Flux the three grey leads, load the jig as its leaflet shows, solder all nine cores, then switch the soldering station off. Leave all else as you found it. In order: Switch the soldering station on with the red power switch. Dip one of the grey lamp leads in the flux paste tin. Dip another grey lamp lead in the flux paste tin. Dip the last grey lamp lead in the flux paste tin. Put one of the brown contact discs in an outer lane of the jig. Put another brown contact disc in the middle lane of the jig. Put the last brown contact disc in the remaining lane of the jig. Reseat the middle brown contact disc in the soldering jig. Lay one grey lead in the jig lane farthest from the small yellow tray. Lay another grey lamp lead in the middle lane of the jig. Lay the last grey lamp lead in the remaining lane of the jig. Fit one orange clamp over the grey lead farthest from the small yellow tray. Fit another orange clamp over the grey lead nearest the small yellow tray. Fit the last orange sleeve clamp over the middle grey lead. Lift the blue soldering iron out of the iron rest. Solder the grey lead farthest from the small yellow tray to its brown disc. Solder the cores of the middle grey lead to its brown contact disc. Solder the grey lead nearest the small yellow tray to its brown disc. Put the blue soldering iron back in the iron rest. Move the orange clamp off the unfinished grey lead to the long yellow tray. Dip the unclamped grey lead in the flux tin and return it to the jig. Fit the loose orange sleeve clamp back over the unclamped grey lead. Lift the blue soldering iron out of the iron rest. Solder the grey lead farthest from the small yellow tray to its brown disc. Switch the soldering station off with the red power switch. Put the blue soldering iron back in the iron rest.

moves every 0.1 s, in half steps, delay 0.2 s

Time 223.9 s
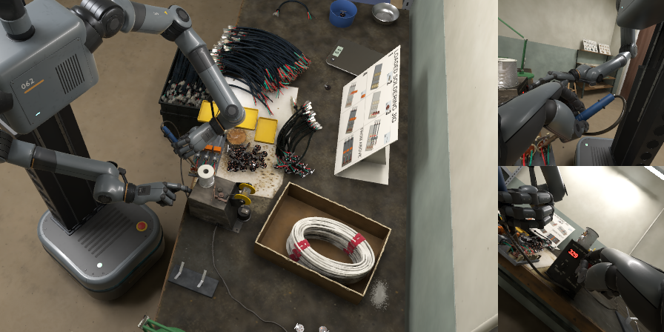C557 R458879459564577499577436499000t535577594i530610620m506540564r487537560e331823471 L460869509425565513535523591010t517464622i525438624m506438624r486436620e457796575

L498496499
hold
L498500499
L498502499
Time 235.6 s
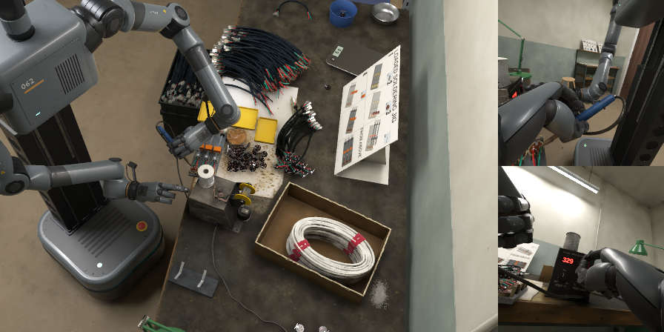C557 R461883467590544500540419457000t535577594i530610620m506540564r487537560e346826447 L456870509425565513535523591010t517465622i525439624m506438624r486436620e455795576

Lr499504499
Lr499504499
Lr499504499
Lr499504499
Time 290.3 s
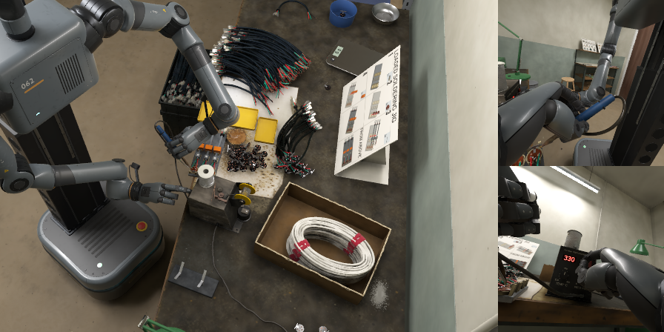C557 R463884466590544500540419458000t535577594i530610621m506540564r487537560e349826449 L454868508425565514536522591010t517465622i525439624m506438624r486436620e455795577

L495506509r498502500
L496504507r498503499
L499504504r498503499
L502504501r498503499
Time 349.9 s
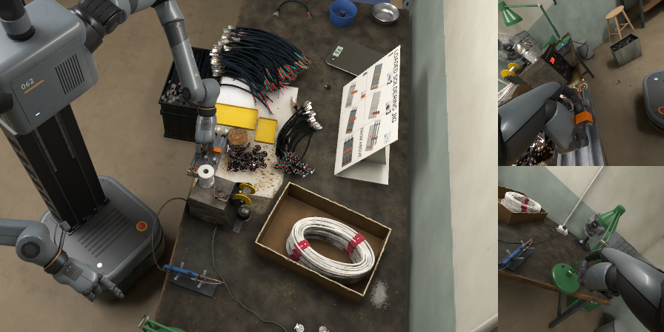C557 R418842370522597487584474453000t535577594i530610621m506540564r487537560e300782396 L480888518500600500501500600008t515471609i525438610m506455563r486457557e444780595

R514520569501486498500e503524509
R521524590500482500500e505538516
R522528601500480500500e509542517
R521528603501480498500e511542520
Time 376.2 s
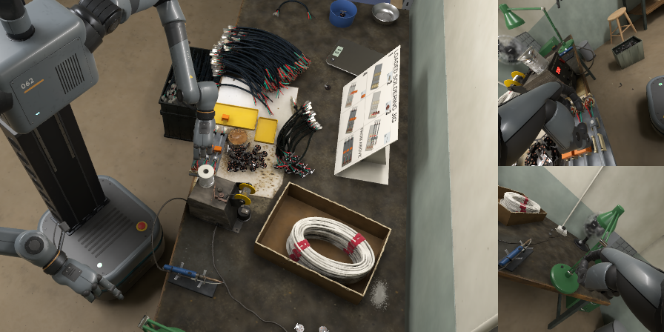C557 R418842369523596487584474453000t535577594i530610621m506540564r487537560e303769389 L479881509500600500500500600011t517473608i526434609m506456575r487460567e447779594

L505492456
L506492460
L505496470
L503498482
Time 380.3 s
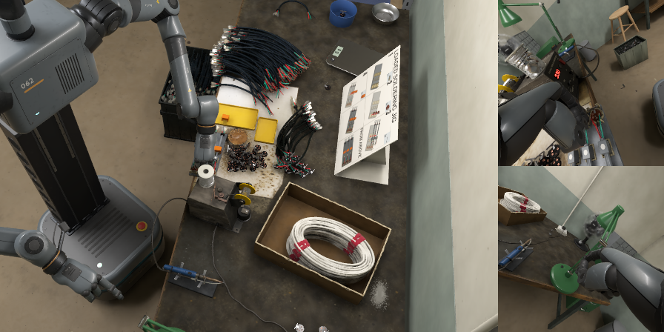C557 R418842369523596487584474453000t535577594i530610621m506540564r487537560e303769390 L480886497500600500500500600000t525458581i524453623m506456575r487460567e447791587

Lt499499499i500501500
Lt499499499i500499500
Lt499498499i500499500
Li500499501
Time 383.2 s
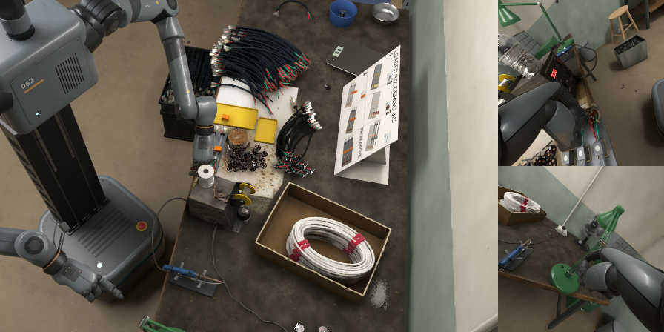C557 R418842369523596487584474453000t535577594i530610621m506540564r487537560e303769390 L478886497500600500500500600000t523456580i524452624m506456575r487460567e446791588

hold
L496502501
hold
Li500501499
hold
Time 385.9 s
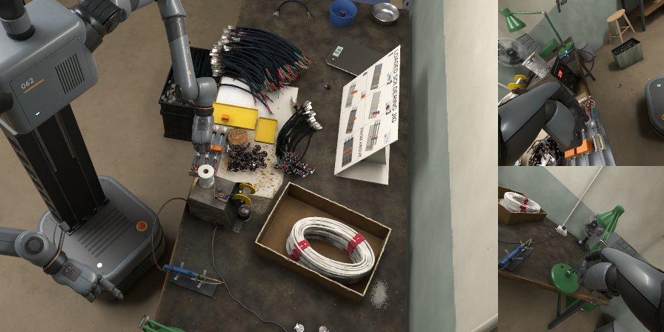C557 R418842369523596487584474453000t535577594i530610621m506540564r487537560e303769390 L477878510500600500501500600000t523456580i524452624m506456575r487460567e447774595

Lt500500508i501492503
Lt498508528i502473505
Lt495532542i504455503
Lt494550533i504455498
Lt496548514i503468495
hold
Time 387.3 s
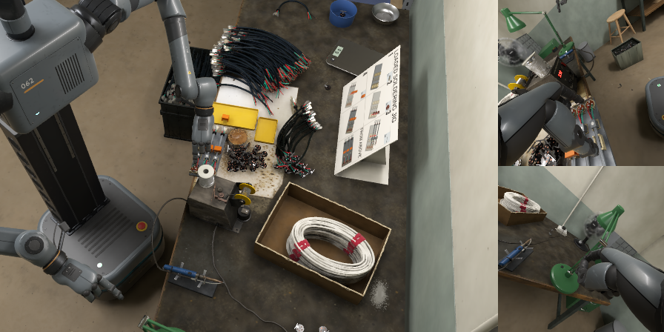C557 R418842369523596487584474453000t535577594i530610621m506540564r487537560e303769390 L477878510500600500501500600048t517497622i528408627m506456575r487460567e447774595

Lt500489491i500510486
Lt500490495i500511485
Lt500491499i499510491
Lt500495500i499510497
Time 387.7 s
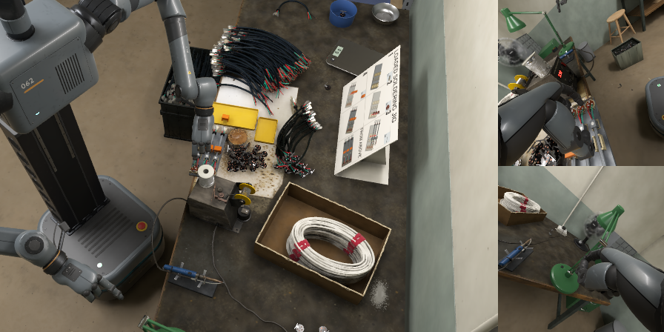C557 R418842369523596487584474453000t535577594i530610621m506540564r487537560e303769390 L477878510500600500501500600027t517482609i527419615m506456575r487460567e447774595

Li499510499
Li500505500
Li500505500
Lt500499499
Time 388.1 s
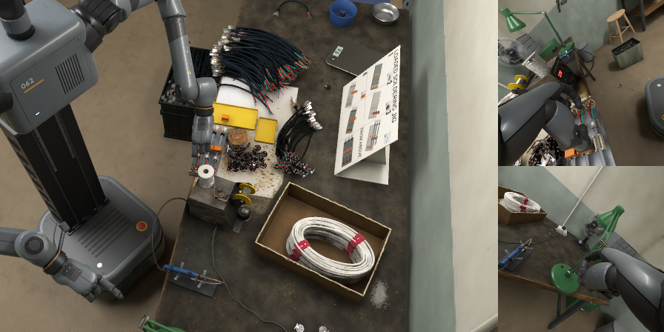C557 R418842369523596487584474453000t535577594i530610621m506540564r487537560e303769390 L477878510500600500501500600015t518476608i526432609m506456575r487460567e447774595

Lt500498500
Lt500500499
L500502500t500498499i500503499m500500499r500500499
L500506500t500499500i500500499m500499500
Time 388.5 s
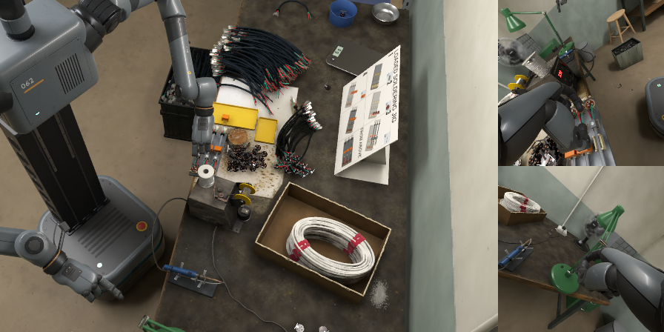C557 R418842369523596487584474453000t535577594i530610621m506540564r487537560e303769390 L477878510500600500501500600012t518474608i526435609m506456575r487460567e447774595

L500512500t500498500i500502499m500500499
L500516500i500498500m500500501
L498516499i500499501
L500510500
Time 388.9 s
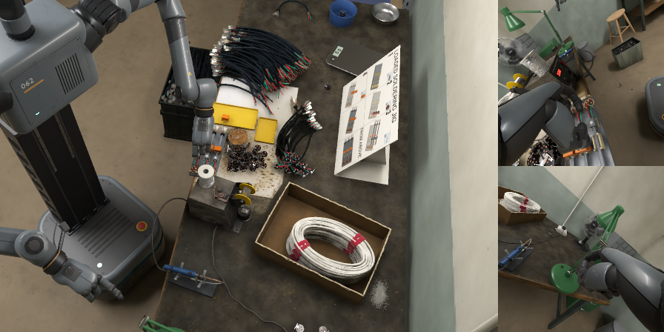C557 R418842369523596487584474453000t535577594i530610621m506540564r487537560e303769390 L477880510500600500501500600009t518473607i525437608m506456574r487460566e447776595

Lr500500501
hold
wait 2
L501516498
L501532498500498500500
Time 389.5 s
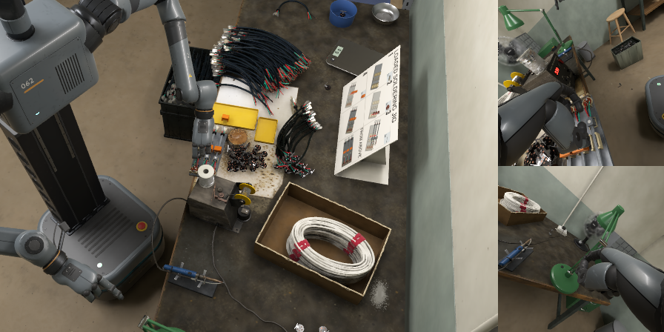C557 R418842369523596487584474453000t535577594i530610621m506540564r487537560e303769390 L478882510500600500501500600010t518472607i526435609m506456575r487460567e447777594

L501534498
L501526498
L500514500
hold
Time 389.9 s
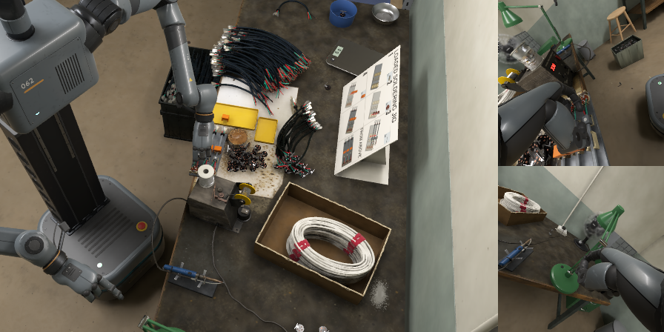C557 R418842369523596487584474453000t535577594i530610621m506540564r487537560e303769390 L478887510500600500500500600010t518472607i526435609m506456575r487460567e446782592

hold
Lt500498501i500503500
Lt499495501i499505500
Lt499496500i499505500
Lt500497500i500505500
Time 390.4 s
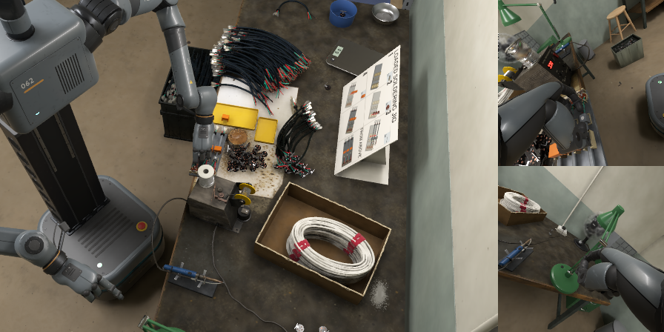C557 R418842369523596487584474453000t535577594i530610621m506540564r487537560e303769390 L478888510500600500500500600008t518471608i525437609m506456575r487460567e446783592

Li499505500
Lt500498500i500503500
Lt500500499i500502498m500500499r500500499
Lt501498498i500504497m500500497r500500497
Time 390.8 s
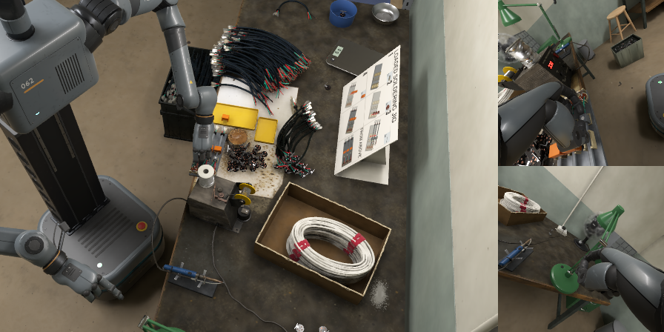C557 R418842369523596487584474453000t535577594i530610621m506540564r487537560e303769390 L478888510500600500500500600002t517468608i525442610m506456575r487460567e446783592

hold
Lt501495498i500505498m500500497r500500497
Li500506498m500500497r500500497
Lt501494498m500500497r500500497
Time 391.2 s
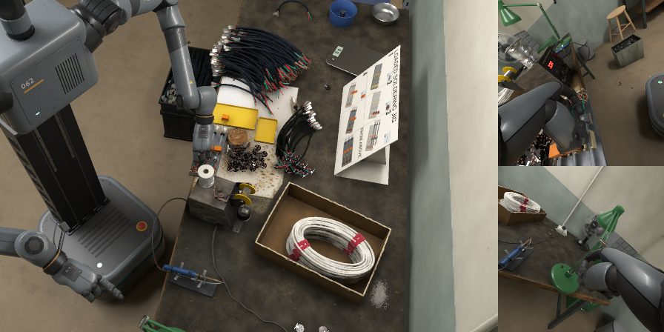C557 R418842369523596487584474453000t535577594i530610621m506540564r487537560e303769390 L478888510500600500500500600003t517469608i525442609m506456572r487460564e446783592

Li500507496m500500497r500500497
Lt501493497m500500497r500500497
Lm500500497
Lm500500497r500499498
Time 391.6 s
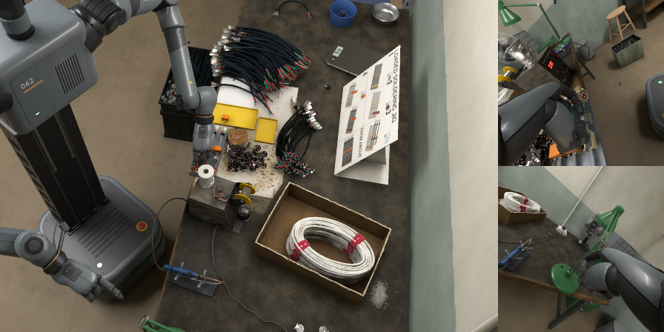C557 R418842369523596487584474453000t535577594i530610621m506540564r487537560e303769390 L478888510500600500500500600002t517468608i525442609m506456568r487460560e446783592

hold
Lm500499498r500499498
L500494500
L500486500
L502474501504500499500m500500499r500499499
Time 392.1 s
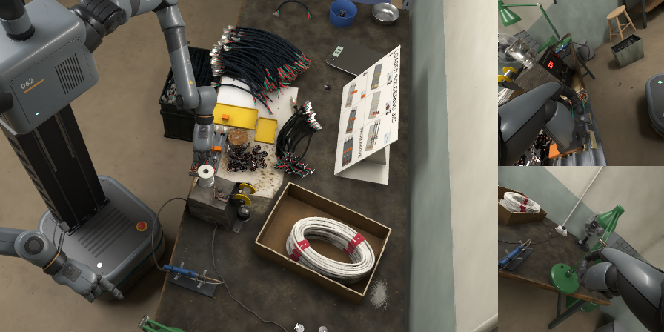C557 R418842369523596487584474453000t535577594i530610621m506540564r487537560e303769390 L478888510500600500500500600003t517468608i525442609m506455565r487459558e446783592

L504462501509500499500
L518452516513500498500
L538450534516500496500
L555468554511500497500
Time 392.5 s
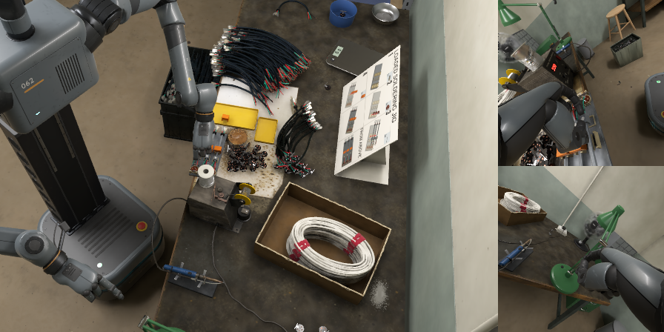C557 R418842369523596487584474453000t535577594i530610621m506540564r487537560e303769390 L478882510501600504500496600003t517468608i525442609m506455564r486458556e447777594

L566490566506500500500e528450498
L572500572e520468496
L572500572502500501500e509488497
L571500574e503504497
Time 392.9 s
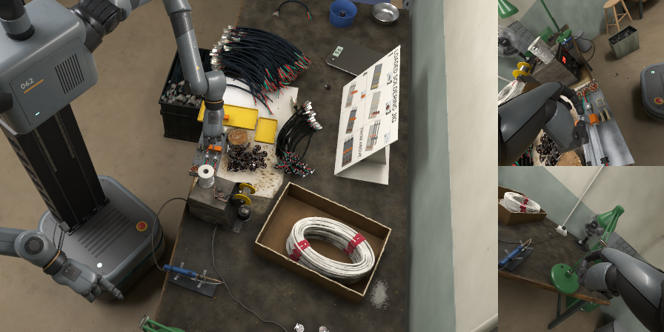C557 R418842369523596487584474453000t535577594i530610621m506540564r487537560e303769390 L489876521503599511500489599003t517468608i525442609m506455564r486458556e451768595

L570502574502500501500
L568508571502500499500
L564516565
L543528543
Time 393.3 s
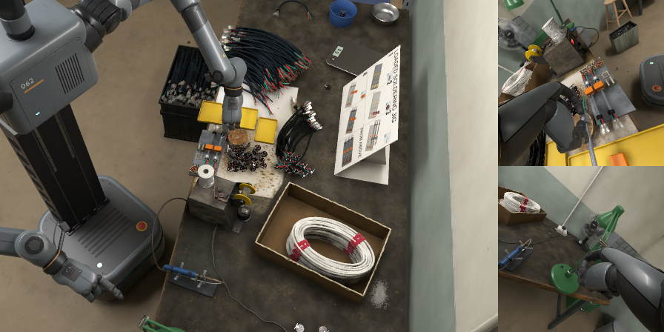C557 R418842369523596487584474453000t535577594i530610621m506540564r487537560e303769390 L506877538503599512500488599003t517468608i525442609m506455564r486458556e452770594

L519536518502500501500
L505526506
hold
L498500499
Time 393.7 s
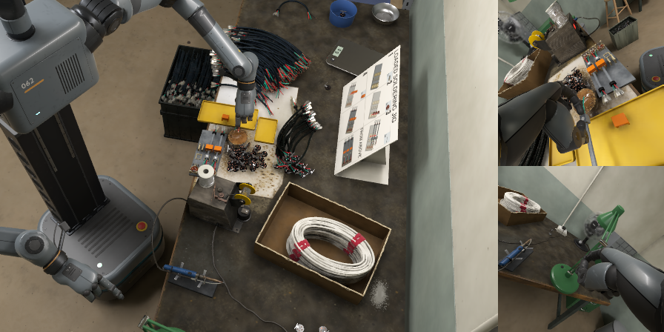C557 R418842369523596487584474453000t535577594i530610621m506540564r487537560e303769390 L514883546502599513500487599003t517468608i525442609m506455564r486458556e452778591

hold
hold
hold
L504510501
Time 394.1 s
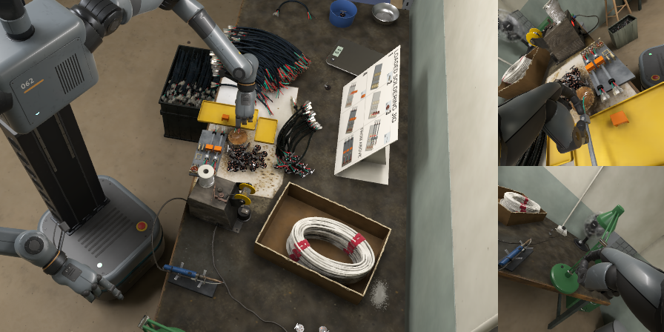C557 R418842369523596487584474453000t535577594i530610621m506540564r487537560e303769390 L514883546503599513500487599003t517468608i525442609m506455564r486458556e452778591

L506518500
L504518499
L504512499
L500508500
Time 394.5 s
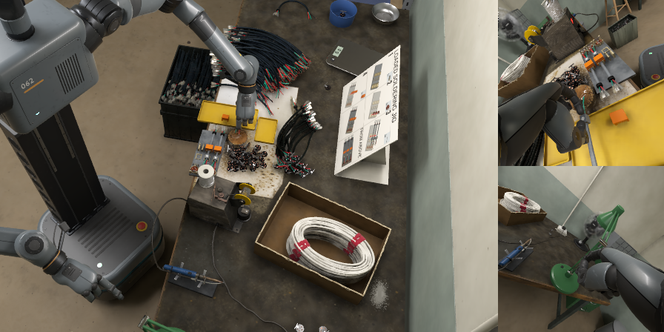C557 R418842369523596487584474453000t535577594i530610621m506540564r487537560e303769390 L515886546503599513500487599003t517468608i525442609m506455564r486458556e453781589

hold
hold
hold
hold
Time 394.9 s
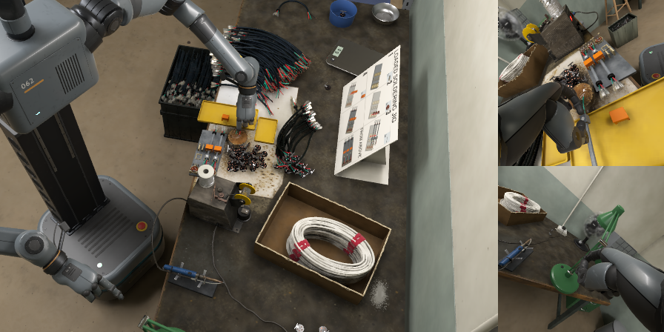C557 R418842369523596487584474453000t535577594i530610621m506540564r487537560e303769390 L515887546503599513500487599003t517468608i525442609m506455564r486458556e453781589

L500484500
L499466498
L484450485
L462446466498500499500e499438525
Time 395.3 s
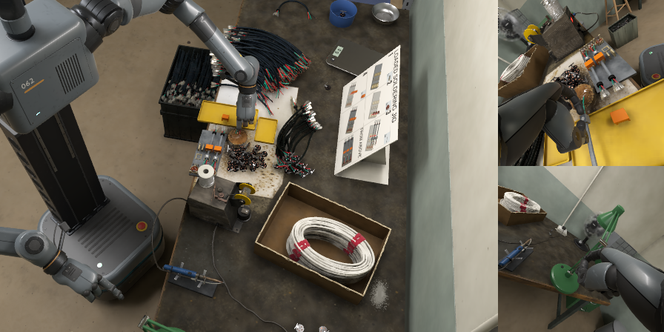C557 R418842369523596487584474453000t535577594i530610621m506540564r487537560e303769390 L515883546503599513500487599003t517468608i525442609m506455564r486458556e453779590

L441464446496500501500e499448518
L431486433496500501500e499466510
L426498427495500503500e501480504
L426500427493500502500
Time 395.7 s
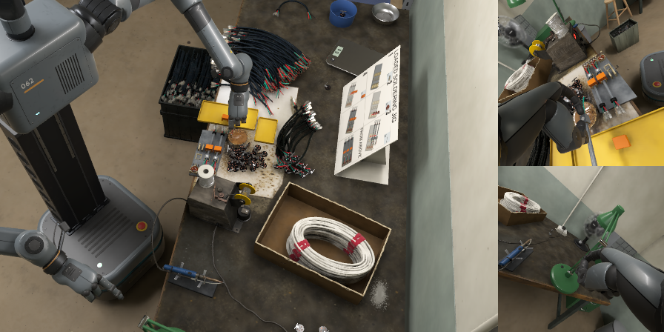C557 R418842369523596487584474453000t535577594i530610621m506540564r487537560e303769389 L506876537503599512500488599003t517468608i525442609m506455564r486458556e452769594

L426500427
L426500427496500501500
L428506428491500501500
L434516436489500501500
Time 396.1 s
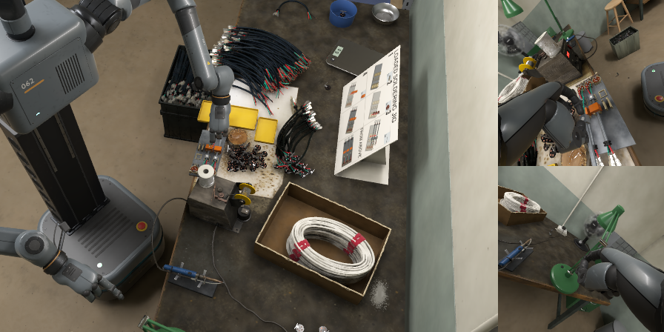C557 R418842369523596487584474453000t535577594i530610621m506540564r487537560e303769390 L488876520502600508500492600003t517468608i525442609m506455564r486458556e452767594

L457530457491500501500
L479538481491500501500
L495528494
hold
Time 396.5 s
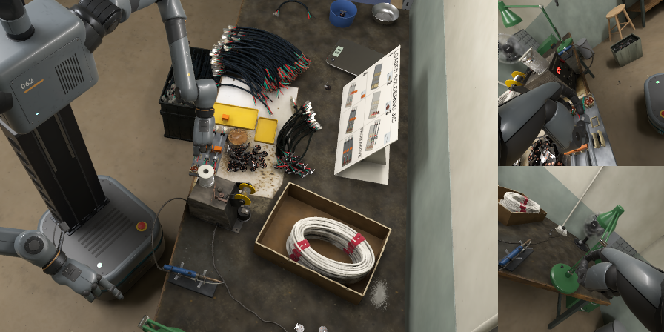C557 R417842369523596487584474453000t535577594i530610621m506540564r487537560e303769390 L478882510500600501500499600003t517468608i525442609m506455564r486458556e448777594

hold
hold
hold
L500512500498500501500
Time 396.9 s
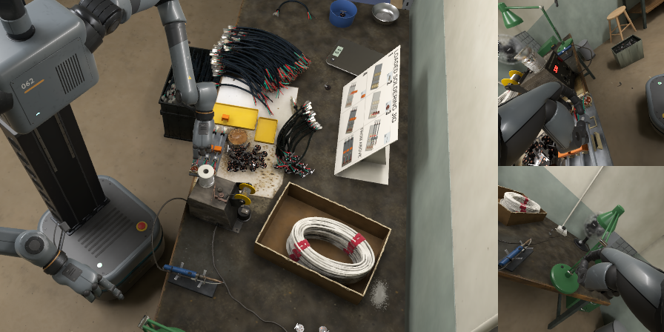C557 R418842369523596487584474453000t535577594i530610621m506540564r487537560e303769390 L478883510500600501500499600003t517468608i525442609m506455564r486458556e448778594

L500522500
L498516499
hold
hold
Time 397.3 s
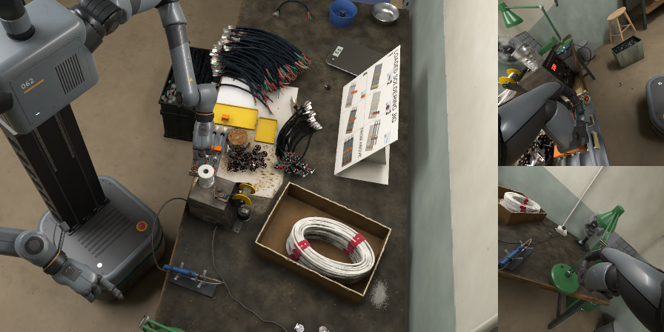C557 R418842369523596487584474453000t535577594i530610621m506540564r487537560e303769390 L478886510500600499500501600003t517468608i525442609m506455564r486458556e448780593

L500500500
hold
hold
hold
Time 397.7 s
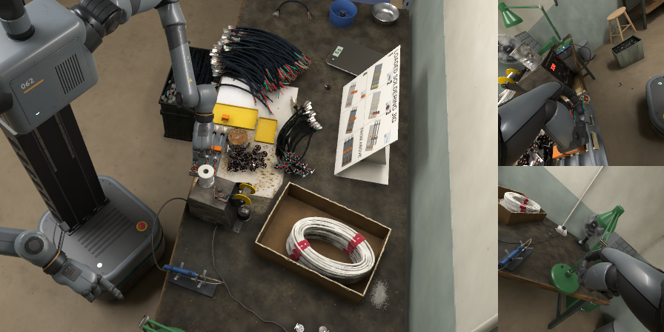C557 R418842369523596487584474453000t535577594i530610621m506540564r487537560e303769390 L478886510500600500500500600003t517468608i525442609m506455564r486458556e448780593

L499502502
L499506502
L500508500
L500508500
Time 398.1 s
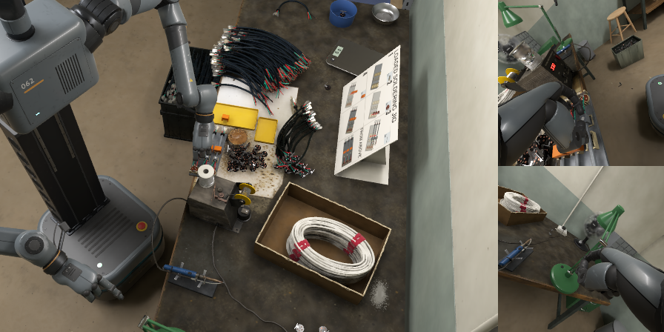C557 R418842369523596487584474453000t535577594i530610621m506540564r487537560e303769390 L478887510500600500500500600003t517468608i525442609m506455564r486458556e448780593

L500506500
L500506500
hold
hold
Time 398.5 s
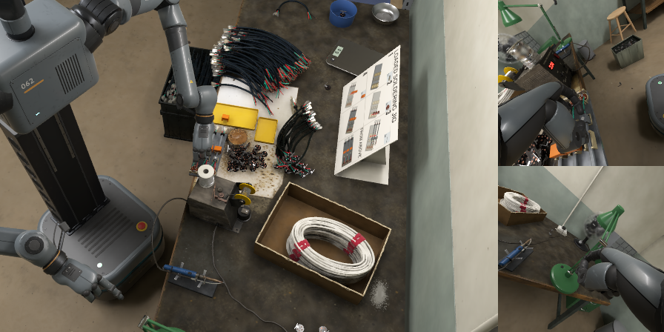C557 R418842369523596487584474453000t535577594i530610621m506540564r487537560e303769390 L478888510500600499500501600003t517468608i525442609m506455564r486458556e448781592

hold
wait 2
Lt501497499i500503499
Lt501500500i500501500
Lt500501500i500499500
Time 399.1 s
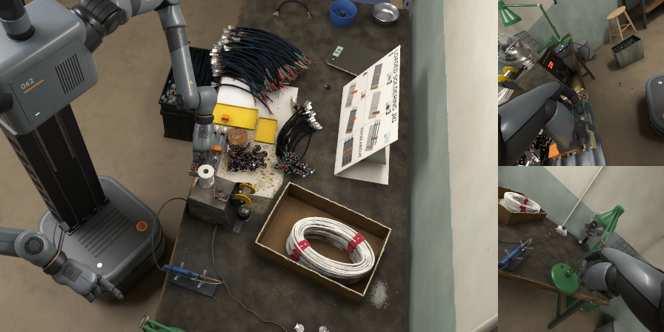C557 R418842369523596487584474453000t535577594i530610621m506540564r487537560e303769390 L478888510500600500500500600003t517468608i525442609m506455564r486458556e448782592

Lt500502500i500498500
Lt499503500i500497500
Lt500504500i500497500
Lt500504500i501493500m500501504r500501504
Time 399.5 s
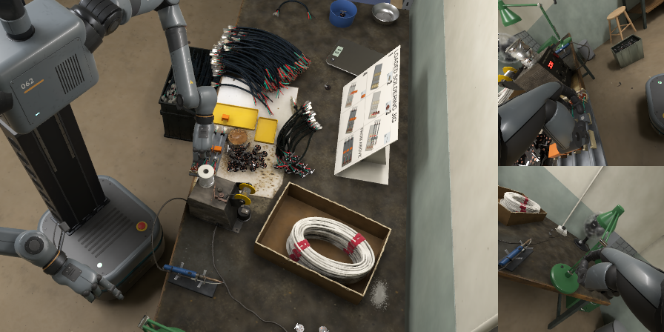C557 R418842369523596487584474453000t535577594i530610621m506540564r487537560e303769390 L478888510500600500500500600005t517470608i525440609m506455564r486458556e448782592

Lt500504500m500501507r500502506
Lt500503500i500497499m500501507r500502507
Lm500500506r500501506
L500494500m500500504
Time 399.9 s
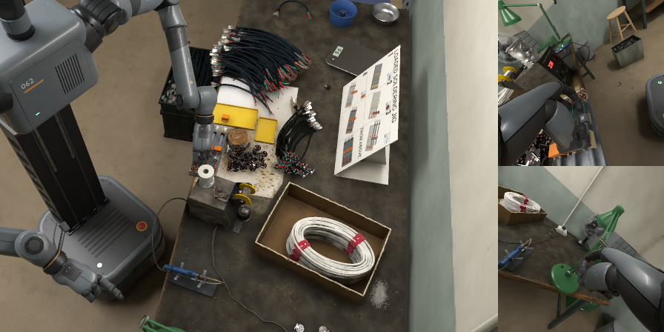C557 R418842369523596487584474453000t535577594i530610621m506540564r487537560e303769390 L478888510500600500500500600012t517474607i526434609m506457570r487460562e448782592

L500482500m500500503
L500470500t500499500r500500501
L500466500r500500501
L500474500
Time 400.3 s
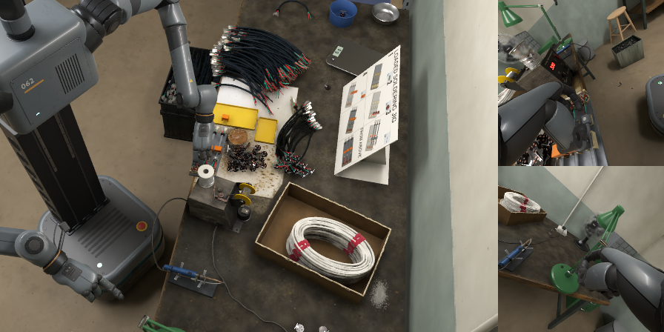C557 R418842369523596487584474453000t535577594i530610621m506540564r487537560e303769390 L478885510500600500500500600012t517475607i526434608m506457574r487460566e448779593

L500488500t500499500
hold
L500500500
hold
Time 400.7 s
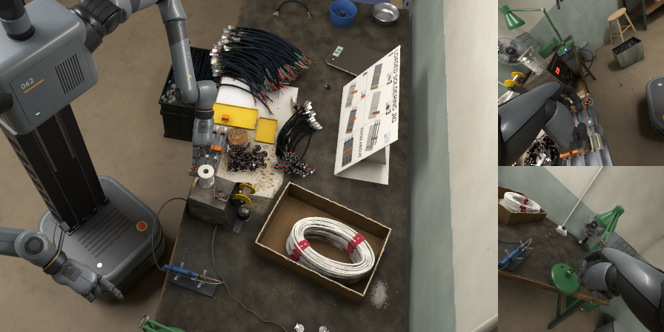C557 R418842369523596487584474453000t535577594i530610621m506540564r487537560e303769390 L478882510500600500500500600011t517473607i526434608m506457574r487460566e448776594

hold
L513500525
L529500555e520456502
L543500580e511460505
L549500592
L551498599
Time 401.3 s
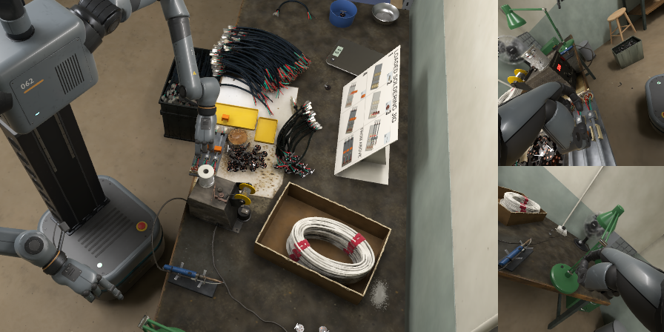C557 R418842369523596487584474453000t535577594i530610621m506540564r487537560e303769390 L482882517500600500500500600011t517473607i526434608m506457574r487460567e451770595

L551498599
L549500599
L549502594
L539508577e495520496
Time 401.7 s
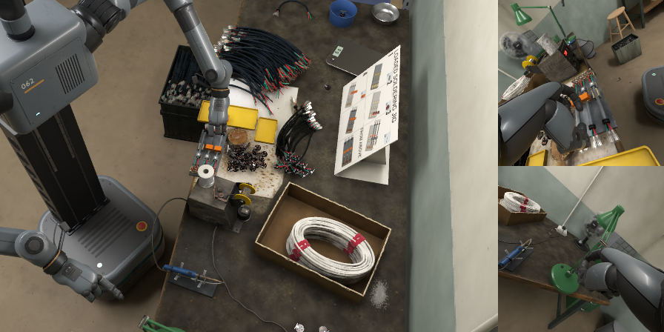C557 R418842369523596487584474453000t535577594i530610621m506540564r487537560e303769389 L492881535500600499500501600011t517473607i526434608m506457574r487460567e446770597

L528512552
L515508527
hold
hold
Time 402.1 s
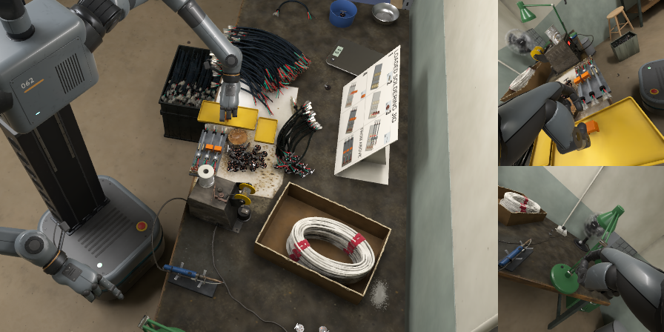C557 R418842369523596487584474453000t535577594i530610621m506540564r487537560e303769390 L501883552500600499500501600011t517473607i526434608m506457574r487460567e443775597

hold
hold
L501518498500502500500
L501534496500504500500
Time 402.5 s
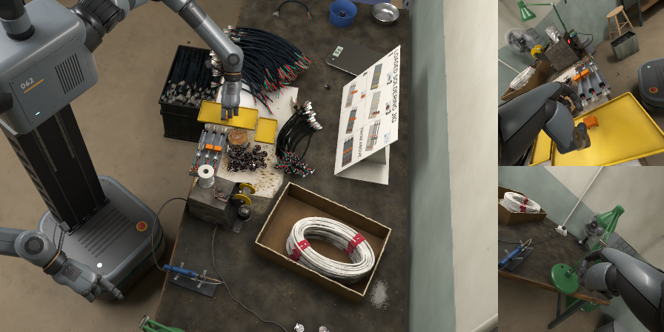C557 R418842369523596487584474453000t535577594i530610621m506540564r487537560e303769390 L501883553500600499500501600011t517473607i526434608m506457574r487460567e443775597

L501534496
L501524498
L498514499502500501500
hold
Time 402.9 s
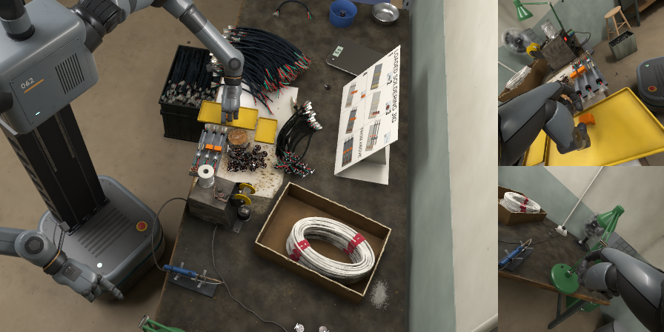C557 R418842369523596487584474453000t535577594i530610621m506540564r487537560e303769390 L501888552500600499502501600011t517473607i526434608m506457574r487460567e444781595

hold
hold
Lt500495500i500504500
hold
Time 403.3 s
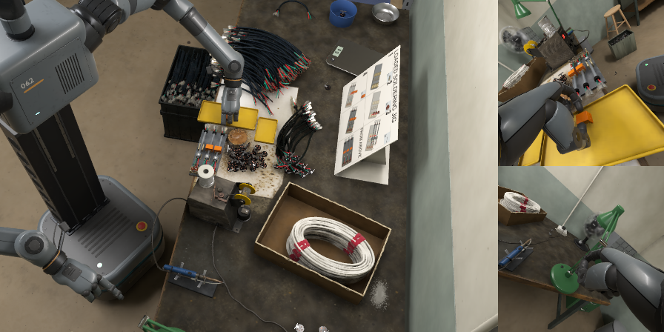C557 R418842369523596487584474453000t535577594i530610621m506540564r487537560e303769390 L501890552500600500502500600011t517473607i526434608m506457574r487460567e444781594

Li500504500
Li500504500
Lt500501499i500501499
Lt501498498i500503498m500500498r500500498
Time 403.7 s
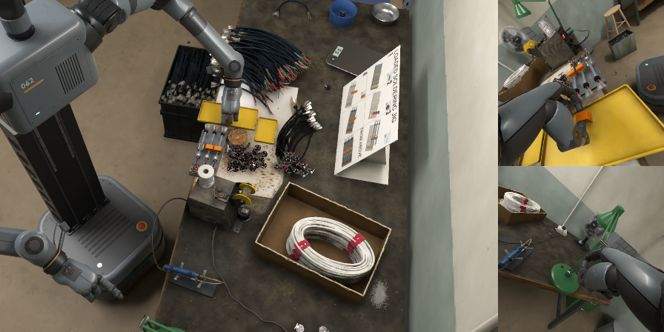C557 R418842369523596487584474453000t535577594i530610621m506540564r487537560e303769390 L501890552500600500502500600005t517469608i525438609m506457574r487460567e444781594

Lt501495497i500505497m500500497r500500497
Lm500500497
L500488500t501494498i500506498m500500497r500500497
L501470502m500500497r500500497
